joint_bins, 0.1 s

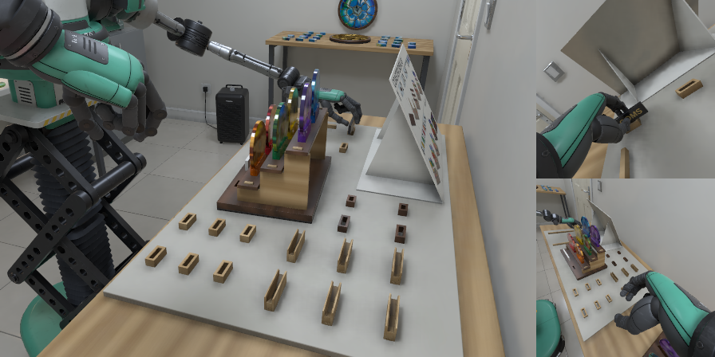R joints 87 68 -62 62 117 -91 -30, 505 -427 318, -24 31 -92, 82 58 -1, 32, tips 15 23 125, 24 71 125, 6 70 125, -10 40 66, -21 39 60. L joints 36 55 -43 68 45 -8 21, 646 444 38, 48 0 -88, -88 0 -48, 17, tips 19 -56 118, 21 -88 126, 4 -88 126, -10 -40 66, -22 -39 59. Torso joints 287. Base. Camera 825 -826 501, -28 84 -46, 95 32 1

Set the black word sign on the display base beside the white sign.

128 128 128 128 128 128 128 87 128 128 128 128 128 128 128 128 128 128 128 128 128 128 128 128 128 128 128 128 128 128 44 128 128 128 128 128 128 128 128 128 128 128 128 128 128 128 128 128 128 128
